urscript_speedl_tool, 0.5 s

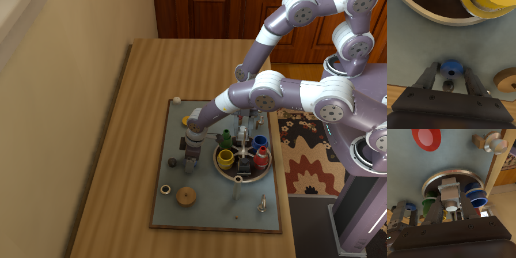R 154 987 849, -3 90 -43, 100 0 -6, 41. L -46 1046 763, -17 98 1, -5 0 -100, 67. Base. Camera 1873, -2 75 66, 100 3 0

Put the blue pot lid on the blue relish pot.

speedl(in_tool([-0.003, 0.000, -0.006, 0.00, 0.00, 0.00]), a=5) # right
rq_move(129) # right
speedl(in_tool([-0.001, 0.000, -0.005, 0.00, 0.00, 0.00]), a=5) # left
rq_move(156) # left
set_base([0.000, 0.000, 0.000])
